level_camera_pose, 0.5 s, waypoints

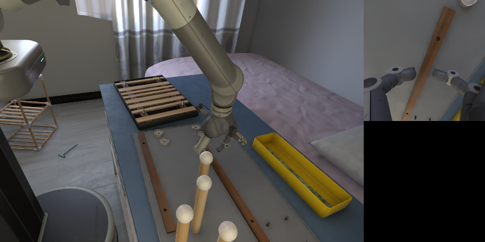R 146 520 557, 3 100 3, 81 -5 59, 31, tips 0 -28 158, 30 125 157, 0 26 160, -30 123 159. Base. Camera 1366, 4 57 82, 100 -7 0
R537630389503600503581495559031t500500500i500500500m500500500r500500500 B500500500

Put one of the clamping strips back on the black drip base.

R547638371505600502594495533031r500502498
